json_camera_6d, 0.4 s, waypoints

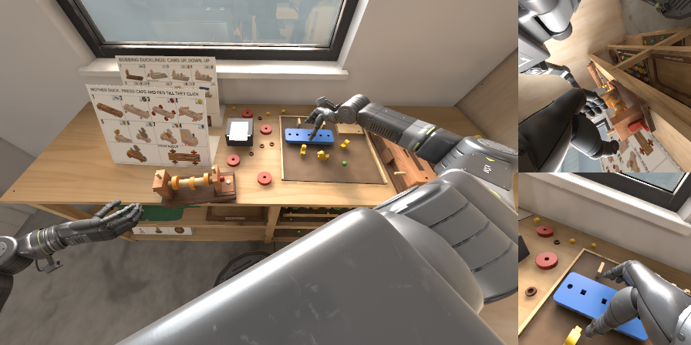R 220 -191 754, -36 51 78, 3 -83 55, 94, tips 15 -9 124, 21 98 127, 4 102 125, -12 103 122, -28 99 105. L -390 105 513, 25 -59 76, -95 -31 8, 59, tips 15 -10 124, 22 -84 125, 4 -84 125, -12 -85 122, -27 -86 109. Base. Head -27 55. Camera 603, 1 -55 -83
{"right": {"position": [0.220, -0.191, 0.754], "rotation": [-0.933, -0.226, -0.281, 0.035, -0.832, 0.554], "gripper": 0.094, "thumb": [0.015, -0.009, 0.124], "index": [0.021, 0.098, 0.127], "middle": [0.004, 0.102, 0.125], "ring": [-0.012, 0.103, 0.122], "little": [-0.028, 0.099, 0.105]}, "left": {"position": [-0.390, 0.105, 0.513], "rotation": [-0.191, 0.744, 0.640, -0.948, -0.308, 0.075], "gripper": 0.059, "thumb": [0.015, -0.010, 0.124], "index": [0.022, -0.084, 0.125], "middle": [0.004, -0.084, 0.125], "ring": [-0.012, -0.085, 0.122], "little": [-0.027, -0.086, 0.109]}, "base": [0.000, 0.000, 0.000], "head": [-0.475, 0.968]}

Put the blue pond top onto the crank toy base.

{"right": {"position": [0.230, -0.188, 0.774], "rotation": [-0.935, -0.230, -0.271, 0.044, -0.831, 0.554], "gripper": 0.094, "thumb": [0.015, -0.009, 0.124], "index": [0.021, 0.102, 0.125], "middle": [0.004, 0.103, 0.125], "ring": [-0.012, 0.103, 0.122], "little": [-0.028, 0.102, 0.104]}, "left": {"position": [-0.390, 0.105, 0.513], "rotation": [-0.191, 0.743, 0.641, -0.948, -0.308, 0.075], "gripper": 0.059, "thumb": [0.015, -0.010, 0.125], "index": [0.021, -0.084, 0.125], "middle": [0.004, -0.084, 0.125], "ring": [-0.012, -0.085, 0.122], "little": [-0.027, -0.086, 0.109]}, "base": [0.000, 0.000, 0.000], "head": [-0.476, 0.967]}
